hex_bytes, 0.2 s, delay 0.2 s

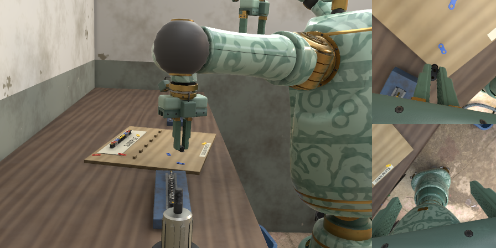R 212 34 1344, 0 100 0, 59 0 81, 110. L 1 286 977, 0 100 1, 93 0 38, 11. Camera 1205, 1 23 97, 100 -5 0

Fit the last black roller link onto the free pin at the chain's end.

7FE7FD7FF8008008000006427458127E9809968ED0
